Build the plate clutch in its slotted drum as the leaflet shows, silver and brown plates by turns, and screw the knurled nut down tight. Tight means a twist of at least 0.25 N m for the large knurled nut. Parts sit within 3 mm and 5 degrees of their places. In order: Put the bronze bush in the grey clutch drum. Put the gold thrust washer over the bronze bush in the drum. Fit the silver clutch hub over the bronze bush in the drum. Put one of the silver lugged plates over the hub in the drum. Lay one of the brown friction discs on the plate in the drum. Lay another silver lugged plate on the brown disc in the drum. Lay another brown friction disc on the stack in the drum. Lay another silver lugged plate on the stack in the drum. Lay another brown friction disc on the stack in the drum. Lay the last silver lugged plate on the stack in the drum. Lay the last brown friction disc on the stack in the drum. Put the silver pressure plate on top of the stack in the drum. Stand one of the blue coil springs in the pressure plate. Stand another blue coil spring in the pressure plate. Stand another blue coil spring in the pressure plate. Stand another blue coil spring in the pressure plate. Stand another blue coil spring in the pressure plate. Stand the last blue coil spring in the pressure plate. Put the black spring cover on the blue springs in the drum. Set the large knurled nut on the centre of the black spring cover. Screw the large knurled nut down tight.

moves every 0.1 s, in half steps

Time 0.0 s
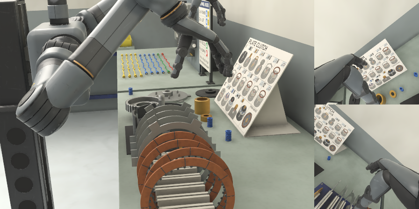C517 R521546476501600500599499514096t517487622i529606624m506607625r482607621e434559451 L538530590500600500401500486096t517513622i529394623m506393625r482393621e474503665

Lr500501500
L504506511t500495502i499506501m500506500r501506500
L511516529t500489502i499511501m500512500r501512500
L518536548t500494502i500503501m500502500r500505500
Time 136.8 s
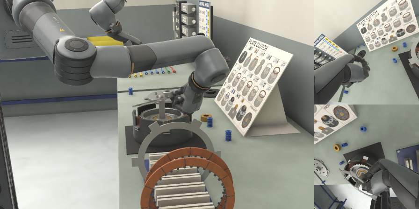C517 R510581541443510581511599496000t517539623i524553624m506552624r486543556e449537472 L473568614500600500414500448000t535422595i530390621m506460565r487462559e430489682

R497524501501500498500
R498518499499500497500
R500514500495500496500
R500510500486500492500
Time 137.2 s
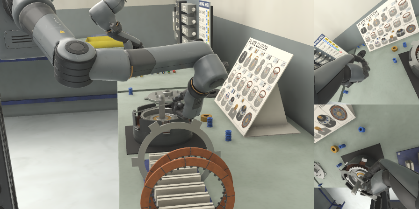C517 R510585540443514581514599493000t517539623i524553624m506552624r486543556e449539473 L473568614500600500414500448000t535422595i530390621m506460565r487462559e430489682

R501510498476500485500
R502510496471500481500
R502510496470500478500
R502508496470500478500
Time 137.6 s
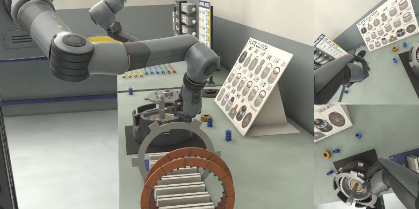C517 R511589540447539575528592472000t517540623i524553624m506552624r486543556e448535470 L473568614500600500414500448000t535422595i530390621m506460565r487462559e430489682

R502506496468500479500
R502504496468500479500
R501502498469500477500
R501502498470500478500
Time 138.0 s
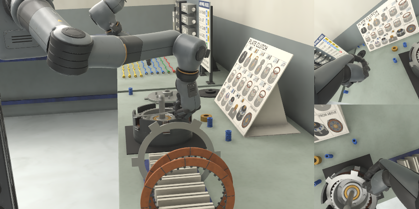C517 R511590539455564563542577452000t517541622i524555625m506553625r486543556e448531468 L473568614500600500414500448000t535422595i530390621m506460565r487462559e430489682

R501502498470500478500
R501504498473502481500 L501500498
R501502498480502486500t506534480i498476488m500480487
R502502496488500492500
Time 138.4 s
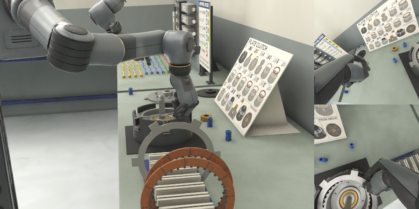C517 R511591539464578551550563440000t517542622i524556625m506554626r486543556e448529467 L473568614500600500414500448000t535422595i530390621m506460565r487462559e430489682

hold
hold
R505502494t505526487i498480491m500484490
R507502490t501509497i499493498m500494497e502492496
R508502486t500499500i500501500m500501500 Le502494496
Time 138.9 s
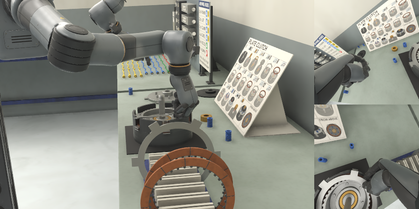C517 R511592539464578550551562440000t517541622i524557626m506554626r486543556e449529467 L473568614500600500414500448000t535422595i530390621m506460565r487462559e430489682

R513500482i500501500m500501500
R519494471t500500499i500502500m500502500
R521486468t500498500i500503500m500502500
R520468465t500493500i501506499m500508499r500499503
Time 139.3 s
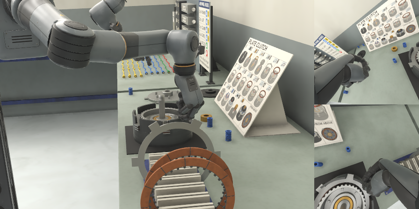C517 R515590534464579550551561440002t517539622i525559626m506556626r486543556e449526466 L474568614500600500414500448000t535422595i530390621m506460565r487462559e430488682

R517452462498502499500t500490501i501507499m500509499r500499505
R511446441495508496500m500507499r500499505
R500448417493512492500t500495501r500499506
R491452404491514491500r500499505
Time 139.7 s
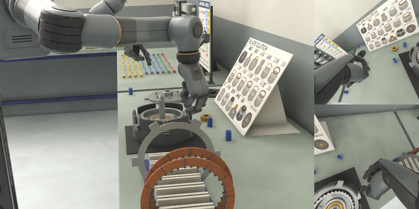C517 R518579521469582549549558435019t517530623i525565625m506565625r487541562e444516461 L473568614500600500414500448000t535422595i530390621m506460565r487462559e430488682

R487456402489514491500r500499504
R488464420490512493500
R488474440491510496500
R489478451493510497500r500500501e469456495
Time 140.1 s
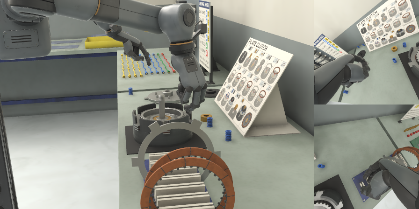C517 R515572503479586546546550427020t517529623i525565625m506565625r487540566e435496457 L473568614500600500414500448000t535422595i530390621m506460565r487462559e430488682

R490476445491510496500e455518482
R483468422487514494500
R478462402484518493500
R476464397481520494500
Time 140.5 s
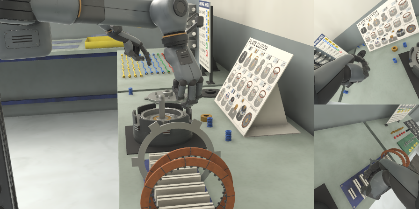C517 R512565487487591540540541418020t517529623i525565625m506565625r487540567e423503453 L473568614500600500414500448000t535422595i530390621m506460565r487462559e430488682

R477466400478520495500
R481470401477520496500
R484476399477520498500
R488482396477520498500e479496497
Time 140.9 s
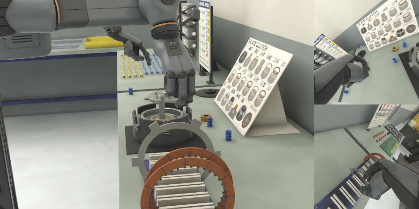C517 R508559467495596528530528409020t517529623i525565625m506565625r487540567e414508451 L473568614500600500414500448000t535422595i530390621m506460565r487462559e430488682

R493490394477520498500
R499498394476518500500
R503506396476516500500
R509516397477514498500e511484500
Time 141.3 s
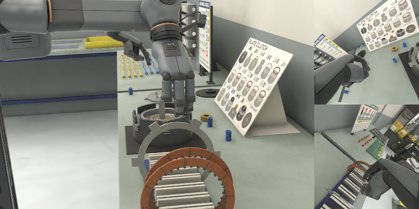C517 R507557441499599510515510402020t517529623i525565625m506565625r487540567e412506451 L473568614500600500414500448000t535422595i530390621m506460565r487462559e430489682

R510526406481512498500e513484499
R507534431487508499500
R504532458
R502518481
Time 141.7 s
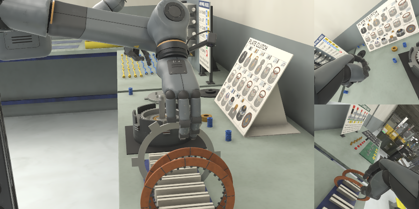C517 R509564425500600501509501400020t517529623i525565625m506565625r487540567e415504451 L473568614500600500414500448000t535422595i530390621m506460565r487462559e430489682

R502506496
hold
hold
hold
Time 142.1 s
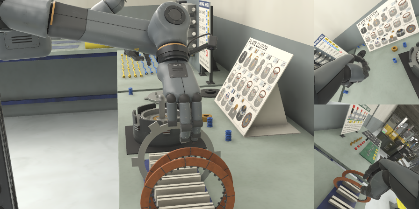C517 R509564424500600501509500400020t517529623i525565625m506565625r487540567e415504451 L473568614500600500414500448000t535422595i530390621m506460565r487462559e430489682

hold
hold
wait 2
R501520498497502501500
R502538496
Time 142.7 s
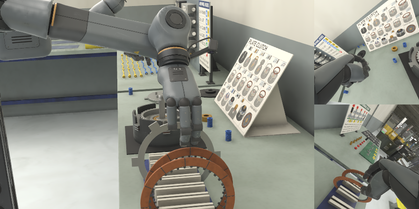C517 R509566424500600500509500400020t517529623i525565625m506565625r487540567e416504451 L473568614500600500414500448000t535422595i530390621m506460565r487462559e430489682

R502540496
R501532498e506496501
R498516499
R497504501
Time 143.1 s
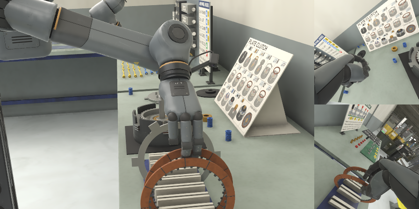C517 R510573423500600499508499400020t517529623i525565625m506565625r487540567e418504452 L473568614500600500414500448000t535422595i530390621m506460565r487462559e430489682

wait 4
R500500500
hold
hold
Rt500502500i500498500m500497500
Rt500504500i500495500m500495500
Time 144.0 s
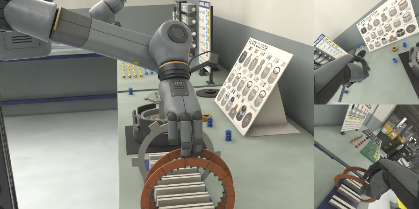C517 R510573424500600499508499400020t517529623i525565625m506565625r487540567e418504452 L473568614500600500414500448000t535422595i530390621m506460565r487462559e430489682

Rm500495500
Rt500503500i500495500m500495500
Rt500503500i500495500m500495500
Rt500503500i500495500m500495500
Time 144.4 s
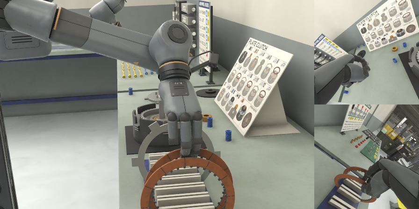C517 R510573424500600499508499400008t517533623i525559625m506558625r487540567e418504452 L473568614500600500414500448000t535422595i530390621m506460565r487462559e430489682

Rt500503500i500495500m500494500
Rt500504500i500495500m500495500
Ri500495500
Rt502513495i499493497m500493496r500500499
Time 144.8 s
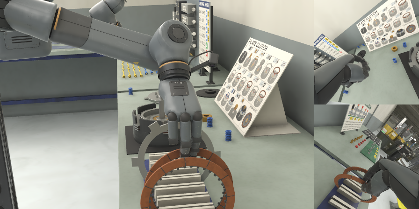C517 R510573424500600499508499400001t517535624i524553625m506553626r487540567e418504452 L473568614500600500414500448000t535422595i530390621m506460565r487462559e430489682

Rt504528487i499487493m500486491r500500497
Rt506538478i499482489m500481487
Rt506537479m500482488r500500497
Ri498481491m500481488r500500497
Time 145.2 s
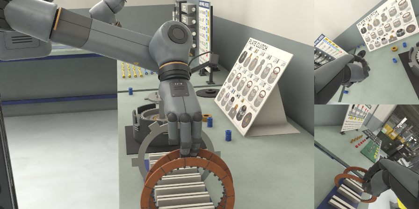C517 R510573424500600499508499400000t516539622i524553624m506553624r487540564e418504452 L473568614500600500414500448000t535422595i530390621m506460565r487462559e430489682

Rr500500497
Rr500500497
hold
R500494500r500501497
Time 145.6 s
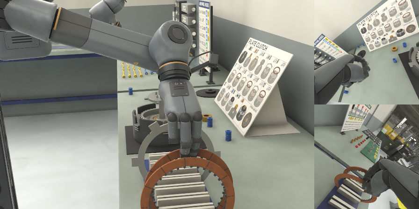C517 R510573424500600499509499400000t516539622i524552624m506553624r487540560e418504452 L473568614500600500414500448000t535422595i530390621m506460565r487462559e430489682

R500476500
R500452500
R499424502r500501498
R499402502
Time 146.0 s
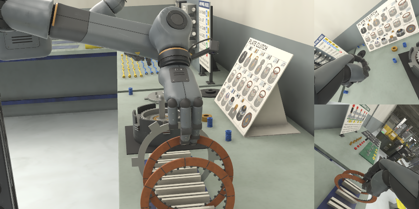C517 R510564423500600499509499400000t516539622i524553624m506553624r487542557e416504451 L473568614500600500414500448000t535422595i530390621m506460565r487462559e430489682

R499392502e494490499
R500388500e502484501
R502386501502500501500e508486501
R503388503506500501500t506535480i498479489r500501500e516486503
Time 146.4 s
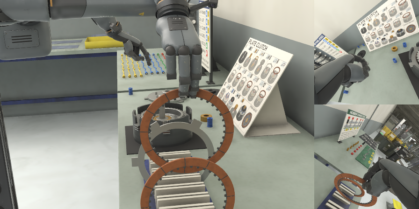C517 R510540423500600500508500400000t517539622i524553625m506552624r487542556e416502451 L473568614500600500414500448000t535422595i530390621m506460565r487462559e430489682

R506392516516500503500e528476506
R511400534524500504500e542470510
R516426562529500504500e541470512
R516456586531500503500e530468511
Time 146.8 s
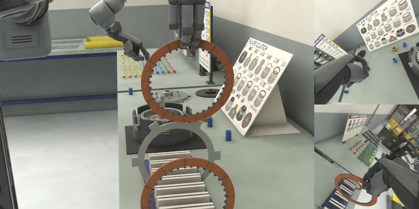C517 R511521429499599514509514401000t517539622i524553624m506552624r486543556e423497453 L473568614500600500414500448000t535422595i530390621m506460565r487462559e430489682

R508490598534500502500
R499516600538498504500
R489532594540496505500
R480540588540496505500e487516494
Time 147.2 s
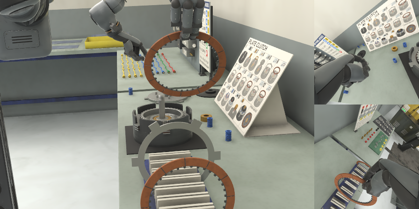C517 R512521454496591542509542410000t517539622i524553624m506552624r486543556e425496453 L473568614500600500414500448000t535422595i530390621m506460565r487462559e430489682

R474544583540496505500e479514493
R471546579539496507500
R471546575540494505500
R472546573540494505500
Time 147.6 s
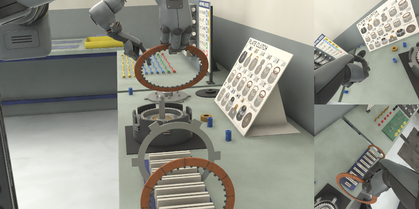C517 R506530472490575565511566425000t517539622i524553624m506552624r486543556e420502452 L473568614500600500414500448000t535422595i530390621m506460565r487462559e430489682

R472546571539492507500
R474546572538492508500
R477546575538492508500e489528500
R481544577538490508500e491526500
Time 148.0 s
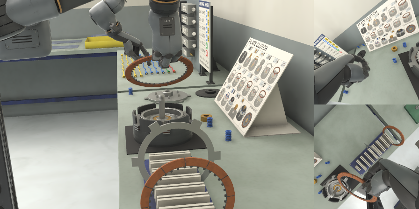C517 R501539488483554582511584447000t517539622i524553624m506552624r486543556e417509452 L473568614500600500414500448000t535422595i530390621m506460565r487462559e430489682

R484542580540490509500e499526502
R491540584540490509500e507524503
R498540587537492510500e522520505
R505538592537492510500e537526510
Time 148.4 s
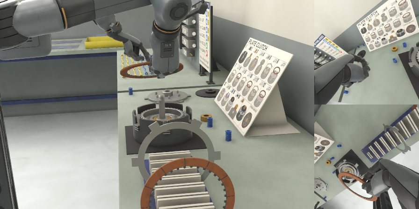C517 R498546504474532591508595470000t517538622i524553624m506552624r486543556e419513452 L473568614500600500414500448000t535422595i530390621m506460565r487462559e430489682

R512536600536490512500e545544516
R519536605533490510500
R525538606521496507500
R526542597
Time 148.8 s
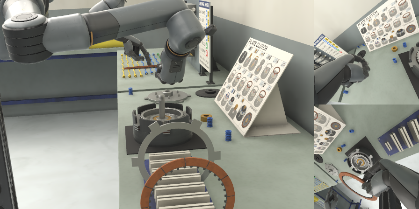C517 R502554528465506593502600494000t517538622i524553624m506552624r486543556e431522457 L473568614500600500414500448000t535422595i530390621m506460565r487462559e430489682

R519552565
R509562533
R501564512
R498554504
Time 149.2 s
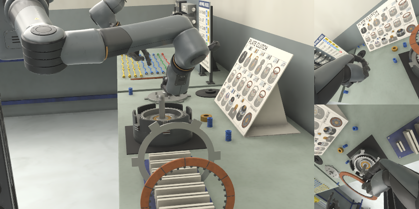C517 R505566538465506594501600495000t517538623i524553624m506552624r486543556e436529461 L473568614500600500414500448000t535422595i530390621m506460565r487462559e430489682

R497532501
hold
R499502502
R499500502502500501500
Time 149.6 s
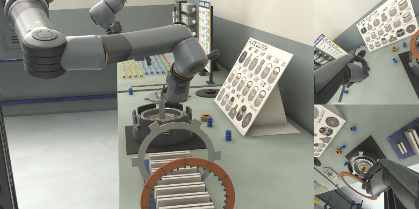C517 R505570538466506594502600495000t517538623i524552624m506552624r486543556e436530461 L473568614500600500414500448000t535422595i530390621m506460565r487462559e430489682

hold
Rt506537480m500482490
hold
hold
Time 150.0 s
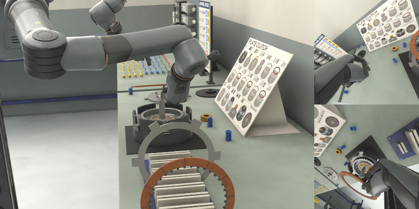C517 R505570538466505594501600495000t517538623i524552624m506551624r486543556e436531461 L473568614500600500414500448000t535422595i530390621m506460565r487462559e430489682

R503518503498494495500
R506536505494490489500
R508544506493490486500
R509542504492492488500t507538479m500483490
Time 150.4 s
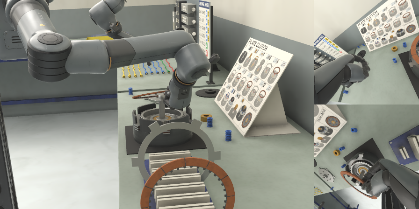C517 R506577538461511591509599491000t517537623i524552624m506551624r486543556e438533463 L473568614500600500414500448000t535422595i530390621m506460565r487462559e430489682

R505534504494494493500
R501524503497498497500
R500518500
R500516500496502498500
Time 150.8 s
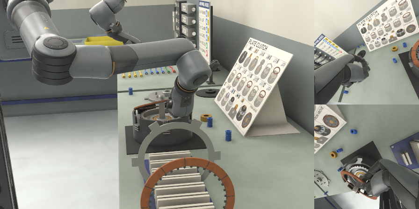C517 R507583539459516590513599489000t517537623i524552624m506551624r486543556e439535465 L473568614500600500414500448000t535422595i530390621m506460565r487462559e430489682

R500514500489500495500
R501510498480500491500
R502510496473500486500
R501512494468500483500
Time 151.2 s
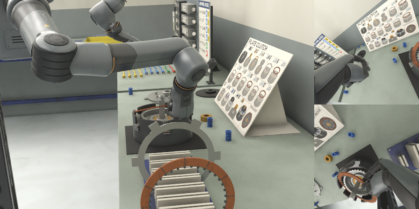C517 R508587538461531587519595475000t517538623i524552624m506551624r486543556e439533464 L473568614500600500414500448000t535422595i530390621m506460565r487462559e430489682

R501510494465500484500
R502506496467500485500
R502506496467502485500
R501504498466502483500
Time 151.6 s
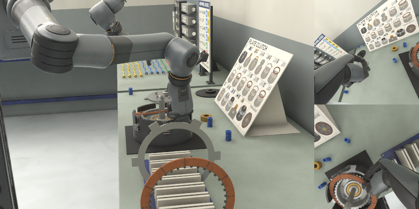C517 R508590537465552578528585455000t517539622i524553624m506552625r486543556e441528462 L473568614500600500414500448000t535422595i530390621m506460565r487462559e430489682

R501504498466500483500t506535480m500481488
R500504500467500485500
R501502498473500488500
R501502498478500490500t505533481i498476488m500480486
